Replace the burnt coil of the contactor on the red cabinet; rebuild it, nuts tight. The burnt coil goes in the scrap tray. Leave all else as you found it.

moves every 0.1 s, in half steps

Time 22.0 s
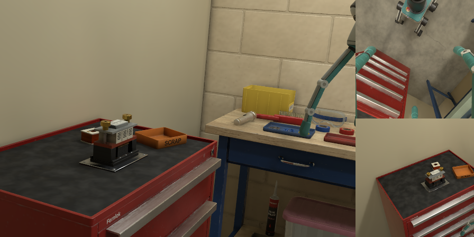C513 R585545440500600500461500408175t500404700i583548700m417548700e621488522

R501498497
B503501501
B510503502
B520506505
B531509508
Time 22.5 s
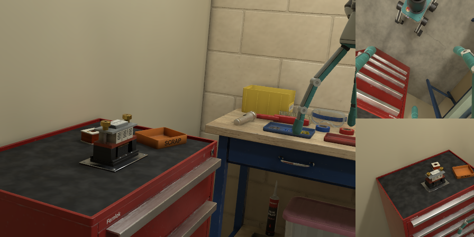C513 R580545440500600499462499407175t500404700i583548700m417548700e617488522

B540511510
B549514512
B556516514
B562518516
B566519517
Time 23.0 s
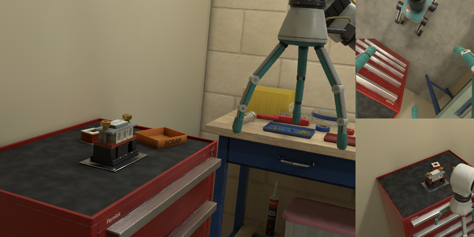C513 R552546437500600500467500406175t500404700i583548700m417548700e587488521

B569520517
B570520518
B568519518
B566518517
B562517516
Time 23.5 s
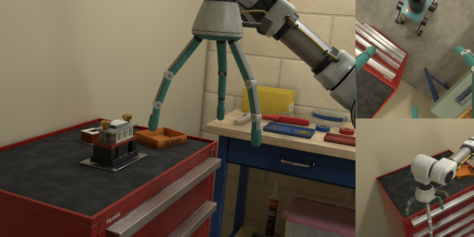C513 R520546433500600500472500404175t500404700i583548700m417548700e547488519

B557516514
B549515513
B541512510
B532509508
B523506506
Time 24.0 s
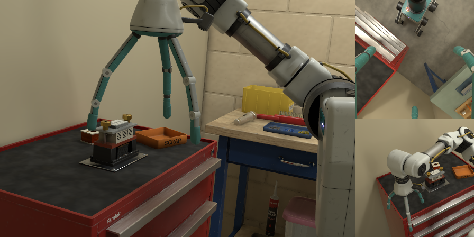C513 R495546429500600500476500403175t500404700i583548700m417548700e519488516

B512504503
hold
hold
hold
hold
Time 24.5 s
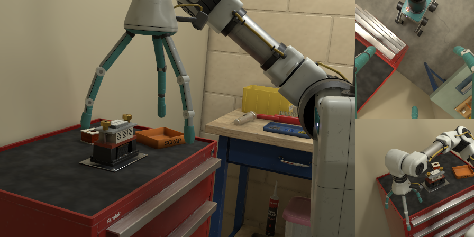C513 R493545428500600500476500403175t500404700i583548700m417548700e516488516

hold
hold
R502498500500502500500
R496500515500518500500t500506500i495497500m505497500
R488502536500540500500t500512500i490494500m510494500
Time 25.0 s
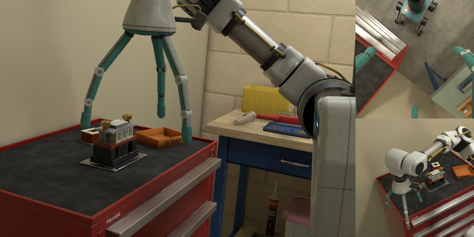C513 R492546429500600500473500404172t500407700i580546700m420546700e516488516

R476506570500570500500t500512500i490494500m510494500
R468508596500598500500t500511500i491495500m509495500e537478577
R460510617502618500500t500511500i490495500m510495500
R457510628502628500500t500511500i490495500m510495500
R456508632502634500500t500511500i491495500m509495500e557478589
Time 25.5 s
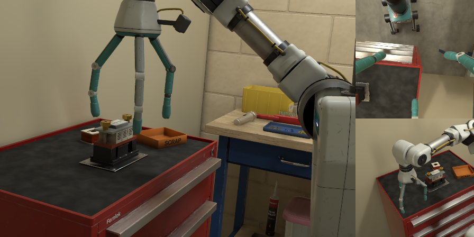C513 R486547447500600500424500435137t500425700i565538700m435538700e522484530

R455510635500636500500t500511500i491494500m509494500e560480584
R455510635500636500500t500511500i491494500m509494500e562480576
R455510635502636501500t500511500i490494500m510494500e560484568
R454510633502636500500t500511500i490494500m510494500e556486561
R454510633502636500500t500511500i490494500m510494500e552488553
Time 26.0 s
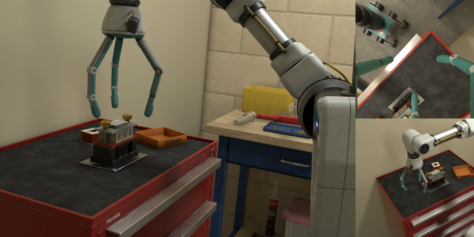C513 R476550476501600500404501529099t500445700i549528700m451528700e534481545

R454510633502636500500t500511500i490494500m510494500e549490548
R455510635502636501500t500512500i490494500m510494500e545492542
R455510635502636501500t500512500i490494500m510494500e541494535
R455510635502636501500t500512500i489494500m511494500e536494530
R456510630502634501500t500512500i489494500m511494500e530496523
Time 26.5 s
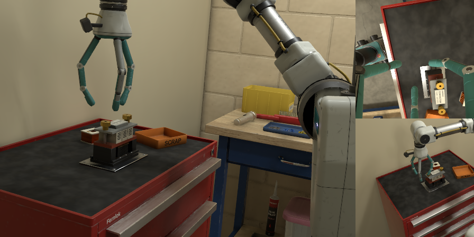C513 R467552502501600499463501593062t500464700i533519700m467519700e542479553

R458508623502628501500t500513500i489494500m511494500e523496517
R466506605502608501500t500511500i489494500m511494500e515498513
R474504580500582502500t500506500i495497500m505497500e510500508
R485502549500552502500t500503500i495497500m505497500
Rt500509498i489494497m511494497
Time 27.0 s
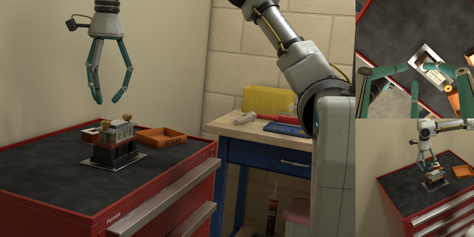C513 R461554519500600499522501598037t500476700i522513700m478513700e546478555

R498498507t500501500i498499500m502499500
hold
R501496498502500500500t500495501
hold
hold
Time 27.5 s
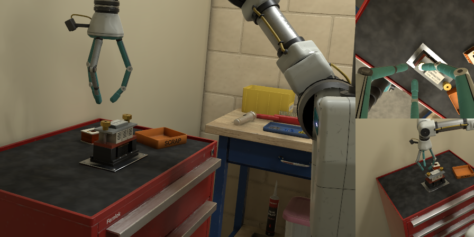C513 R461554520500600500526500596033t500477700i520512700m480511700e546478555

R503512505500514500500
R506526515500532500500
R508544525500552500500
R510556531500562500500
R509562527500560500500e507502511
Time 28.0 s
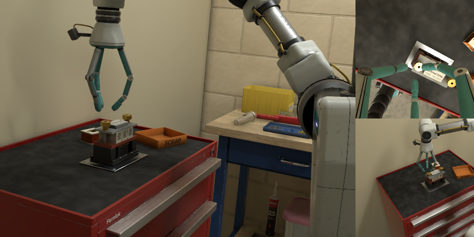C513 R461559524500600500546500589033t500477700i520512700m480512700e547478556

R507562519500548500500
R506552509500530500500
R505542503
R502526500
hold
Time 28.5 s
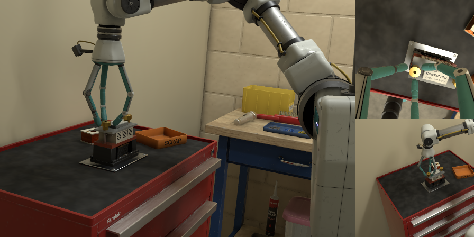C513 R462570526500600499564500577033t500477700i520512700m480512700e547479557

hold
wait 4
R503494495
R505494495
hold
hold
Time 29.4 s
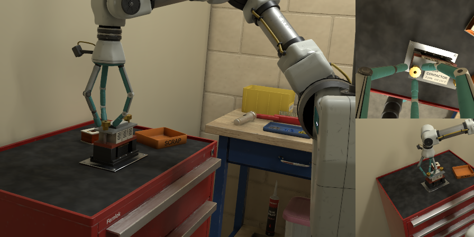C513 R462570526500600500564500577033t500477700i520512700m480512700e547479557

hold
hold
R501498498t500506500i495497500m505497500
R501500498
Rt500506500i495497500m505497500
Rt500502499i497498499m503498499
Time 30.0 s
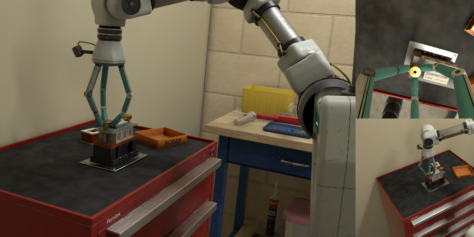C513 R462570526500600500564500577024t500482700i517510700m485509700e547479557

R501498496500488500500t500508497i489493496m510494496
R501498496500474500500t500510496i486492494m512493495
R501498496500460500500t500510496i486491494m511493495
R501498496500452500500t500512496i484488493m514492494
R501498496500446500500t500514495i482486492m517491493e496518515
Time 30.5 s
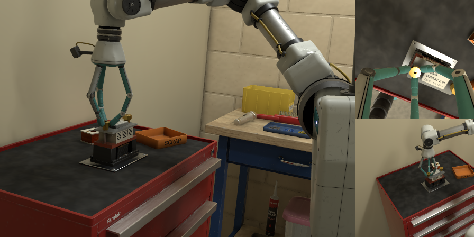C513 R462570526500600500548500588019t500484698i514510699m488507698e547481559

R501498496500442502500t500515495i481485491m518490492
R501496496500436502500t500517494i478483490m521488491
R501496496500428500500t500513496i483485492m517491493
R499498496500418500500t500515495i480483491m520489492
R499498496500412500500t500517494i478482489m522487490e491530521
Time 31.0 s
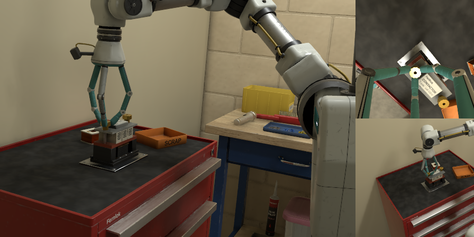C513 R462570526500600500509500600018t500485698i514510699m488508698e546485562

R499498496500432500500t500519493i475480487m525485488
R499496496500458500500
Ri476480488
R501496494m526486488
hold
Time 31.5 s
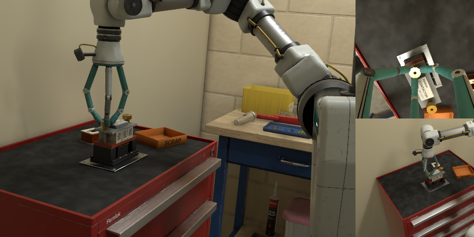C513 R462570527501600500479500598018t500485698i513510698m488507698e545487564

hold
R501498494500454500500t500517494i479481490m523487490
R501498494500410500500t500515495i481482491m521489491e493530522
R501498494500370500500t500514496i483482492m519489492
R501496494498352500500t500513496i484483492m518490492e491542529
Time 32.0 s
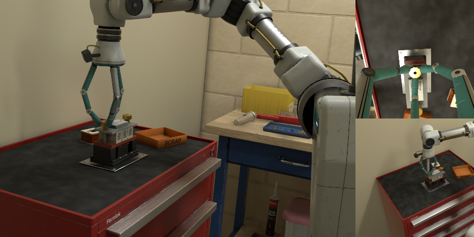C513 R462570527501600500439500580018t500485698i514509699m488507698e544490566

R501498494498346500500i484483492
R501498494498344500500t500513496i485484493m517491493e492542525
R501498494500344500500t500512496
R502498493500344500500
R502498493500344500500i486484493e490540519
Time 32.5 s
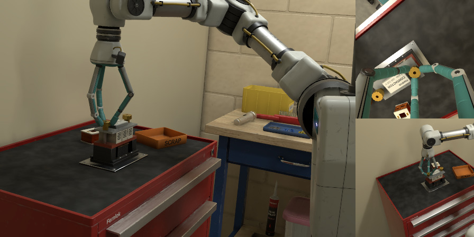C513 R462570527500600500401500490018t500484698i514509699m487507698e542497570

R504498493500344500500i487485493
R504498493500344500500m517492493e492536516
R504498493500344500500m516492493
R505498495500344500500e491532513
R505498495500344500500
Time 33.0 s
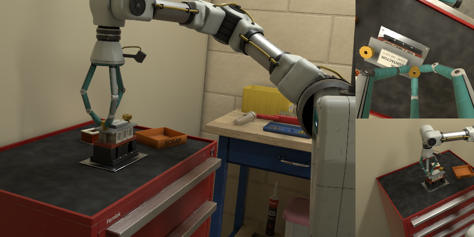C513 R461570526500600500457500410018t500483698i514508699m488507698e540504573

R505498495500344500500e492530510
R505498497502344500500
R505498497502344500500e492532510
R503498497500344500500t500513496i486487494m514492494
R503498497500344500500e494530510
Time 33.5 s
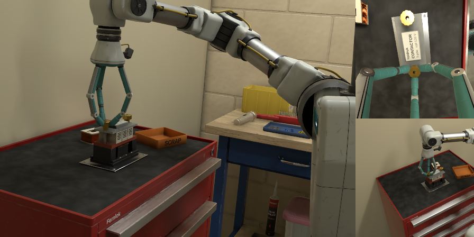C513 R462570526500600500547500412018t500483698i515507699m488507698e539509575

R504498499500344500500
R504498499500344500500t500508498i491490496m508495497e493524506
R502498500500344500500
R502498500500344500500
R500498498500352500500t500509498m508494497e493524504
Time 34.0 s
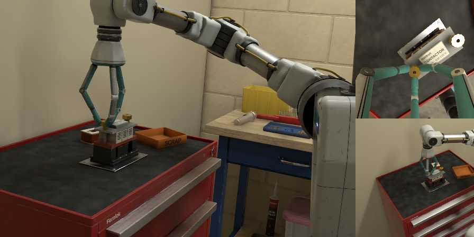C513 R462570526500600500600500505019t500483698i515508699m488507698e537514576

R500498498500390500500i490490495m509494496
R500498498500434502500t500511497i487489495m511492496
Rt500512496i486487493m513491494
Rt500513496i485486493m514490494
hold
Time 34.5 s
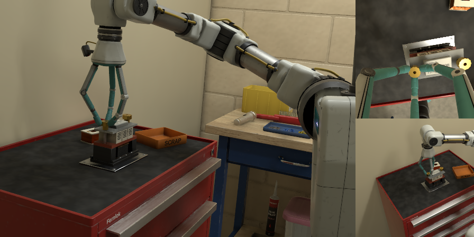C513 R462570526500600500591500542018t500484699i515508699m488507698e537516576

hold
R499498496500504500500t500509497i489490495m511493495
R499496496500516500500t500503499i496496499m504498499
R499496496500558500500t500499500i501500500m499500500
R499496496500604500500i501500500m499500500e506486499
R501498496500640500500t500498500i501501500m498500500
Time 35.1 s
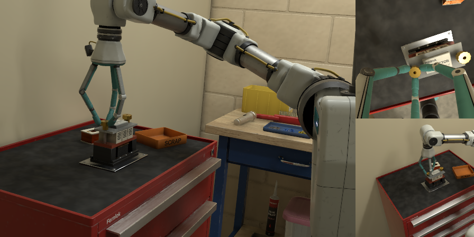C513 R462570526500600500596500530021t500483699i516509699m487509698e537516576

R501496496500658500500t500497500i502502500m498500500e509472496
R503498497500664500500
R501496498500666500500
R501498498500668500500t500499500m497501500e509476496
R501498498500668500500t500498500i501501500m497502500
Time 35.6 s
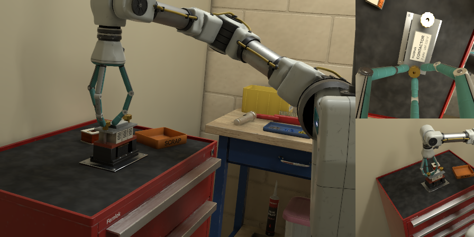C513 R462570526500600500566500425027t500479699i518510699m484509698e539511575

R501496498500668500500t500498501m497502501e510466491
R503496497500668500500
R501496498500668500500m498501501
R501498498500668500500i501500500e508470490
R501498498500668500500
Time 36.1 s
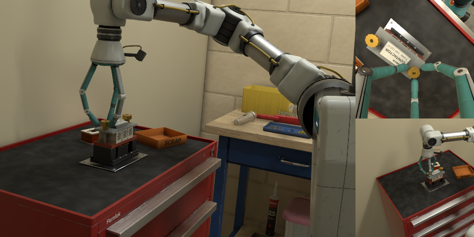C513 R462570526500600500462500407032t500477700i519511699m480511699e540505573

R501498498500668500500e511464487
R503498497500666500500
R501498498500666500500
R501496496500666500500e511466485
R501498498500668500500
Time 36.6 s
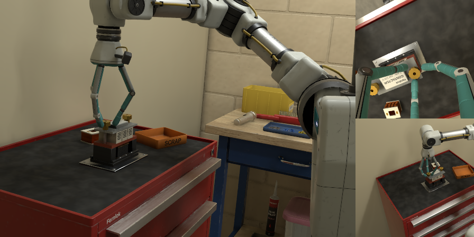C513 R462570526500600500400500492033t500477700i520511699m480511700e542498571

R501496498500668500500e512460481
R503498497500668500500
R501498498500668500500e513458476
R501498498500668500500
R501496498500668502500e513454468
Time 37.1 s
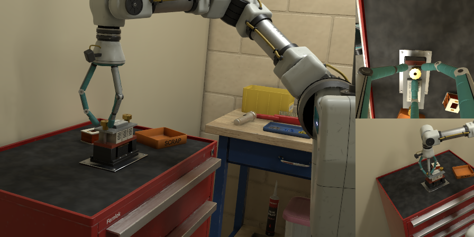C513 R462570526501600500439501579033t500477700i520511699m480511700e544490566

R501496498502668501500
R501496498502668500500e511452462
R503496497500660500500
R501496498500618500500
R501498498500570502500
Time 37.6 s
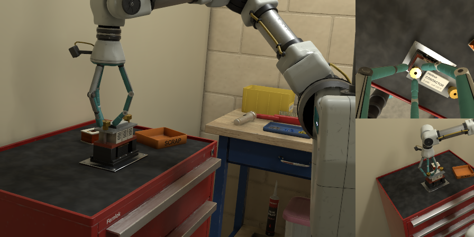C513 R462570526500600500542500591033t500477700i520511699m480511700e546481559

hold
hold
R501498498500502500500
hold
Rt500503500i498499500m502499500
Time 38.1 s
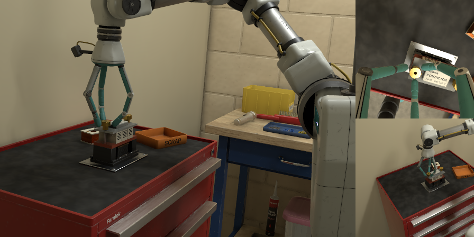C513 R462570526500600500560500580033t500477700i520511699m480511700e547480558

Rt500505500i496498500m504498500
Rt500505500
Rt500505500i496498500m504498500
R501500498500498500500i496498500m504498500
R501500498500484500500t500504498i495497498m506497498
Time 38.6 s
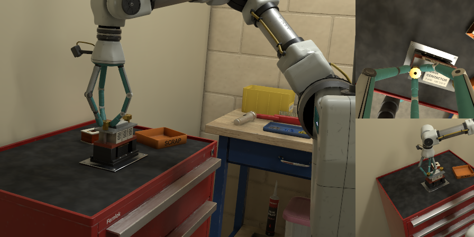C513 R462570526500600500560500580022t500484700i516509699m485509700e547480558

R501498498500464500500t500509497i489494496m511494496e496512509
R501498498500424500500t500513495i484491493m516491493
R501498498500386500500i484490494e491536529
R503498497500356500500t500509497i488491495m514494495
R501498498500342500500t500508498i489491496m513495496e489550538
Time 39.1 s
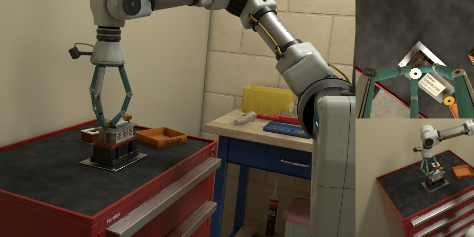C513 R462570526500600500514500599018t500486698i514509699m486507699e546484562

R501496498500336502500i488490495m514495495
R501496498500336500500e490548533
R501498496500334500500t500511496i486489494m516493494
R501498496500334500500t500512496i484488494m518492494e488544526
R501498496500334500500t500511496i486490494m516494494
